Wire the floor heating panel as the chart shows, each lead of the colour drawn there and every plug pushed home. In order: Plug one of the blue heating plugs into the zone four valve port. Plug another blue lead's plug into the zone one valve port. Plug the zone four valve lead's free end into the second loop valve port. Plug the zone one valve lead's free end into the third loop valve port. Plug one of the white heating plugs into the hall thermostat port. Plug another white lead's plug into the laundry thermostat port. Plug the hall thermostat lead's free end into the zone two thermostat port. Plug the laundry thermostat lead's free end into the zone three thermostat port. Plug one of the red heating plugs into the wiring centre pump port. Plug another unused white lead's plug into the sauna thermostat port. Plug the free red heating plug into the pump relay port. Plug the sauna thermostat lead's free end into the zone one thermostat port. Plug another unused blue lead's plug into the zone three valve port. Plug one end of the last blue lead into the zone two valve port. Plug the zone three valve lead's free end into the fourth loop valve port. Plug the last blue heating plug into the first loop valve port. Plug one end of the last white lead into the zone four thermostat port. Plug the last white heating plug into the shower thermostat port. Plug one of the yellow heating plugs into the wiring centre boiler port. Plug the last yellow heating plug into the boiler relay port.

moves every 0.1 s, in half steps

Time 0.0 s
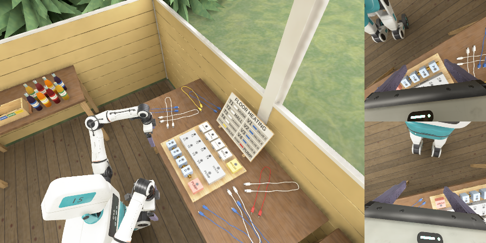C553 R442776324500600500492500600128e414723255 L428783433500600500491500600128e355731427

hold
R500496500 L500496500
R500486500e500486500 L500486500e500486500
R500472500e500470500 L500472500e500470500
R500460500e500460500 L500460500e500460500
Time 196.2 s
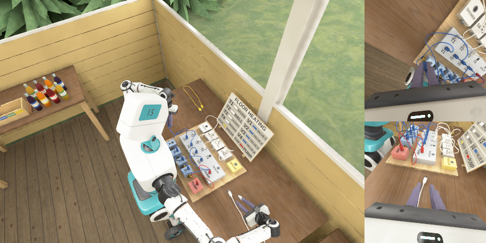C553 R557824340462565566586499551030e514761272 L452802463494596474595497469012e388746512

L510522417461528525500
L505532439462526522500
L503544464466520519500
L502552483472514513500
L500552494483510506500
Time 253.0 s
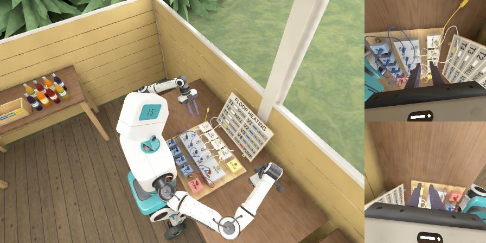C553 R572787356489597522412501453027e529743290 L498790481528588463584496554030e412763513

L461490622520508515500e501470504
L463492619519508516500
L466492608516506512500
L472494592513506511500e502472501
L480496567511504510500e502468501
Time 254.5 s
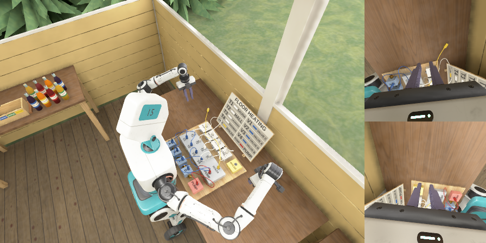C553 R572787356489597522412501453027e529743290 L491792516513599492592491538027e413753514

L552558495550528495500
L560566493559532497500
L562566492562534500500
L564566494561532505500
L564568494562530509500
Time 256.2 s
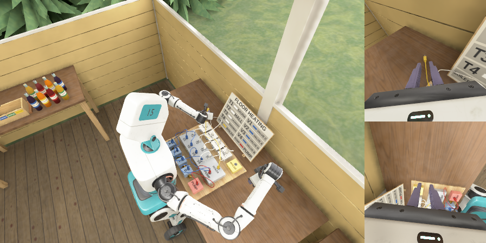C553 R572787356489597522412501453027e529743290 L521824513519564574597500476027e446767502

L505518528500502500500
L511534549500506500500
L515546564500506500500
L515550564500506500500
L514548554
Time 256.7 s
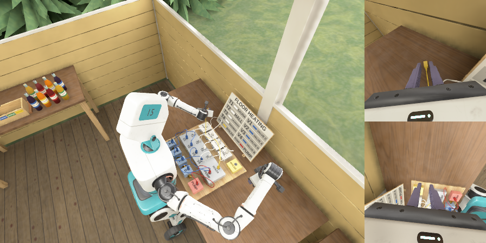C553 R572787356489597522412501453027e529743290 L524835528521564573596500472027e442770503

L509542535500504500500e498508499
L505534519
L503524510
L501516504
L500508500
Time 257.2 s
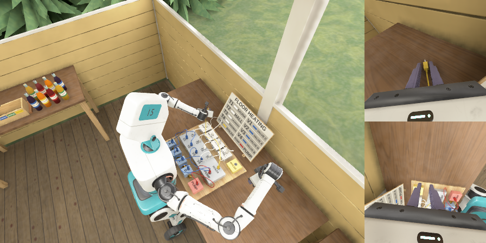C553 R572787356489597522412501453027e529743290 L525842532522564573596500470027e443772502

hold
hold
L499502498500500500473
hold
hold
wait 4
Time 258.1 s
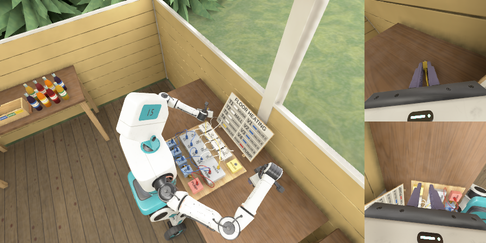C553 R572787356489597522412501453027e529743290 L525842532523564574596500471015e443772502

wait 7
L500492500
L500480500498500499500
L501458496495498497500
L497442488491498496500
L494420479486496493500
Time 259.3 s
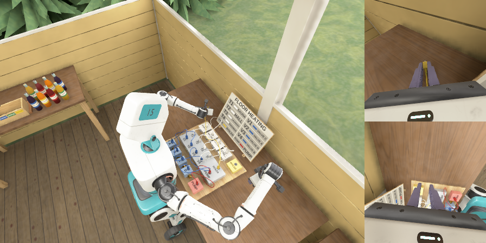C553 R572787356489597522412501453027e529743290 L525834530524566571596497471015e440768505

L492406469479494491500
L489394459472492489500
L487390452468490488500e477450516
L486388448465488486500e481448513
Re500498500 L488388445464488487500
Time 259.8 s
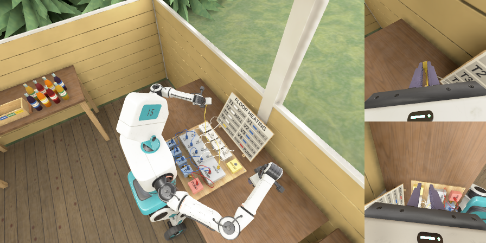C553 R572787356489597522412500453027e529744290 L522805519528580554596479482015e434756510

L491396440462488489500
L496408435465486491500
L506434426466486490500
L517454415469486492500
L529480404471486493500
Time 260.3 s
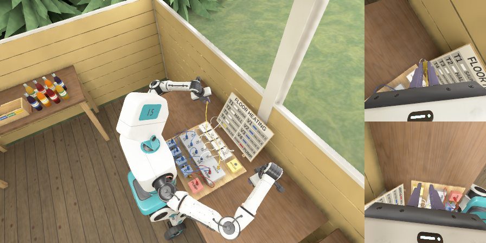C553 R572787356489597522412501453027e529743290 L523783499531590529594467503015e437748508

L539500395473488492500
L543516388474488494500
L545520385474486494500
L547520385474486494500
L547520387474488496500
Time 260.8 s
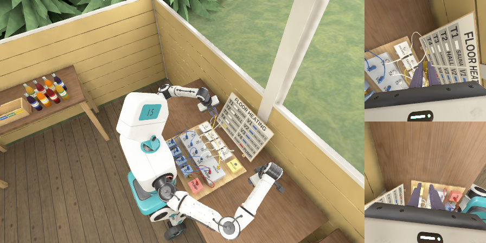C553 R572787356489597522412501453027e529743290 L534786468534594510590465524015e453751499

L545520385474488496500
L545520385474486496500
L547520387474486496500
L547520387475486498500e544512447
L545520385475488498500
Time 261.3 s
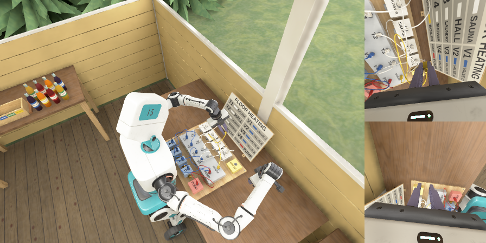C553 R572787356489597522412501453027e529743290 L548792437535593492585471544015e468756485

L545520385475488498500
L544526391473486499500
L540532401471486499500
L532546417467486500500
L527558437468486502500
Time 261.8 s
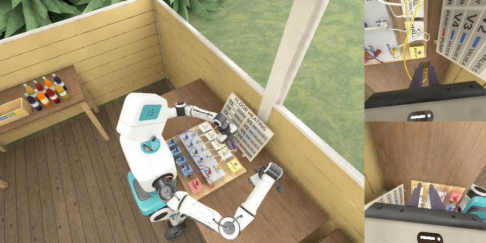C553 R572787356489597522412501453027e529743290 L559801408537589472579486560015e476764469

L517570461471488501500
L509574479476490502500
L504566493484492502500
L501552498492496500500
L500536500
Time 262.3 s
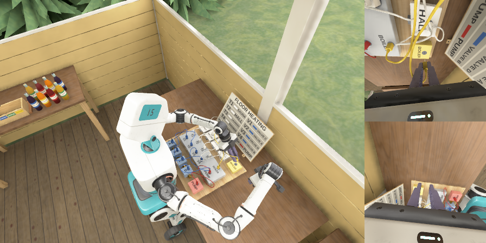C553 R572787356489597522412501453027e529743290 L562818402539583459573500568015e473778468

L499522502
L499510502500500500500
hold
hold
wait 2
L502506499
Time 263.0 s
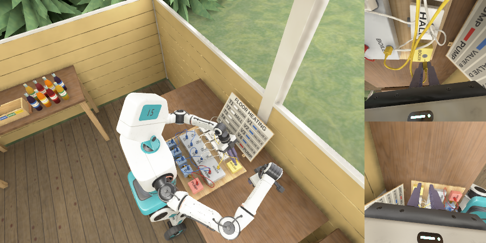C553 R572787356489597522412501453027e529743290 L561821402539582458573500568015e472780468

L502512501
L502518501
L502522501
L502520499
L500514500
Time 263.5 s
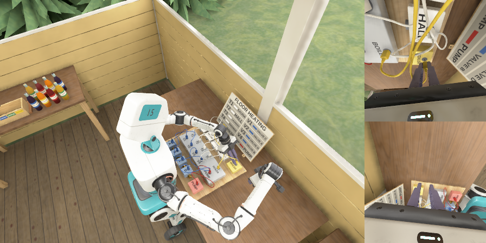C553 R572787356489597522412501453027e529743290 L562826402539582458573500568015e471782467

L500510500
L500510500
L500508500
hold
hold
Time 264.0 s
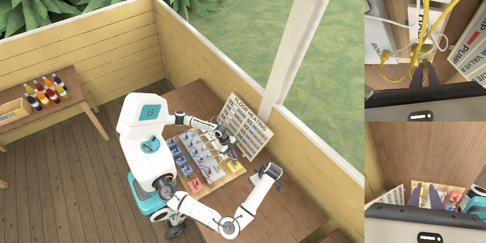C553 R572787356489597522412501453027e529743290 L562827402539582458573500568015e471783467

hold
hold
L500510500
L500512500e500498500
L500516500e499498502
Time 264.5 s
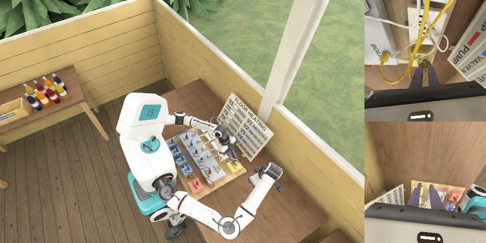C553 R572787356489597522412501453027e529743290 L562828402539582458573500568015e471783467

L500518500
L500524500
L500528500
L500526500
L500524500
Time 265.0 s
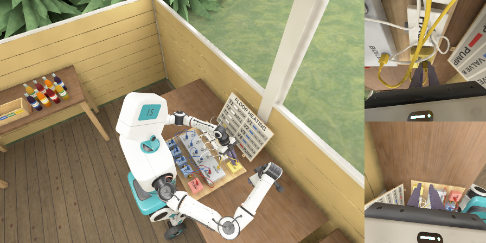C553 R572786356489597522412501453027e529743290 L562829402540581458573500568015e471783467

hold
hold
L500526500
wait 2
L500512500
L500500500503500503515
L500498500
hold
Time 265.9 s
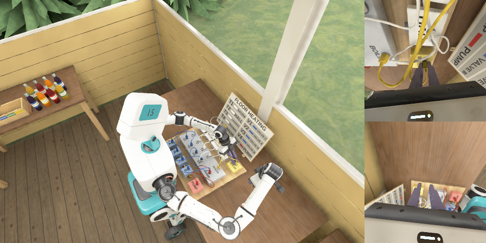C553 R572787356489597522412500453027e529743290 L562829402539582458573500568016e471783467

hold
L500498500
L497490503
L494478508
L489456513
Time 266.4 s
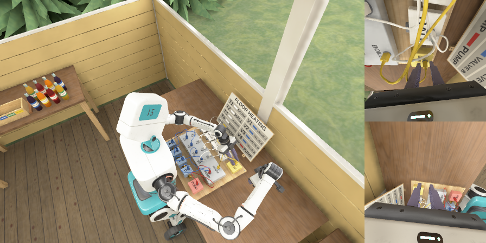C553 R572787356489597522412501453027e529743290 L561827403539583459573500568030e471782468

L484434517
L479414524
L474402527
L462406537499500498500
L450420546501498496500
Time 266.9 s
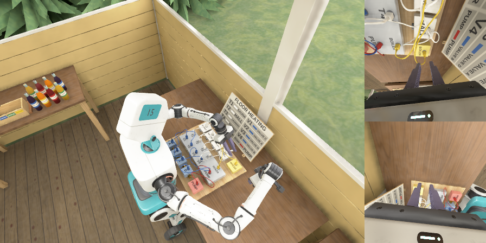C553 R572787356489597522412501453027e529743290 L554804410540582459573499568030e469774478

L435442560503498495500
L421460572502498493500e437494576
L413472580502498491500e416500584
L408478584504498491500
L406480584504498493500
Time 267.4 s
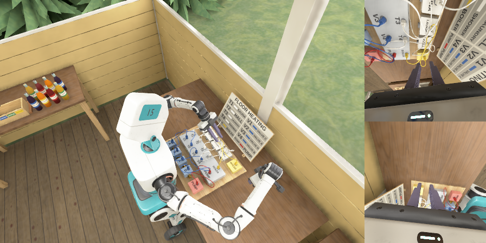C553 R572787356489597522412500453027e529743290 L533792430548579463571491570030e449773498

L409480581504498493500
L418482573502498493500
L430486564502498493500
L450492546
L470496526501500498500
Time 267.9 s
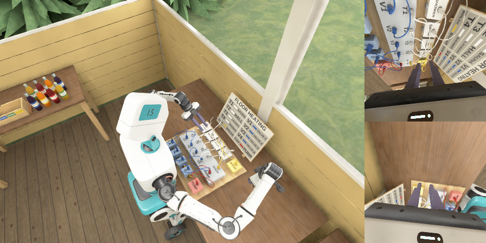C553 R572787356489597522412501453027e529743290 L512787448554577466568484572030e422771510

L487498512
hold
hold
hold
hold
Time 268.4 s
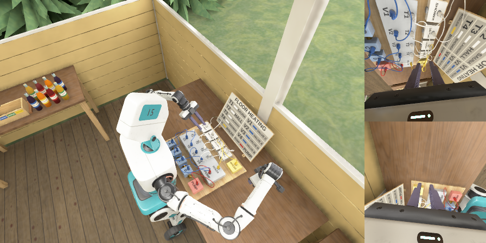C553 R572787356489597522412501453027e529743290 L510786450555577466568483571030e419771511

B496500500
B484500500
B468500500
L495496497500500500500 B455500500
B449500500
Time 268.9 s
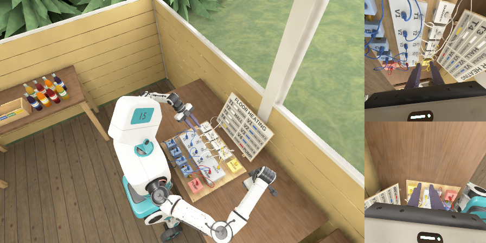C553 R561787350489597522412500453027e518743284 L499787444554577466568483571030e409771505

B449500500
B456500500
B469500500
B485500500
hold
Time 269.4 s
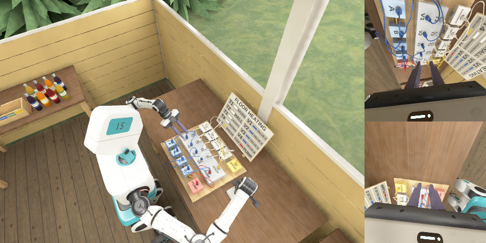C553 R543786340489597522412501453027e500743275 L480786434555577466568483571030e391771496

hold
hold
hold
hold
hold
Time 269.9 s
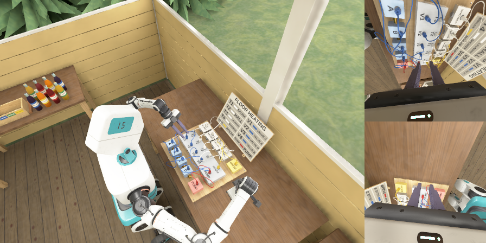C553 R544787341489597522412501453027e500743275 L482786435554577466568483571030e391771496

hold
hold
hold
hold
hold
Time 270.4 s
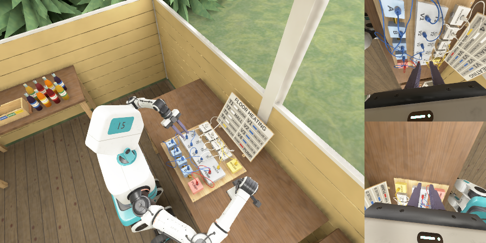C553 R544787341489597522412501453027e500743275 L481786435554577466568483571030e391771496

hold
hold
hold
hold
hold
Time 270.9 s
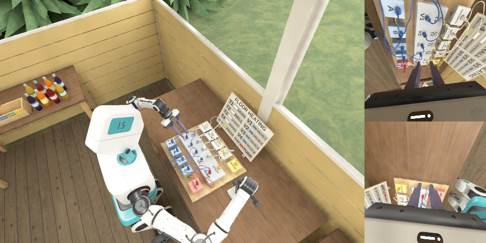C553 R544787341489597522412501453027e500743275 L481786435554577466568483571030e391771496

done
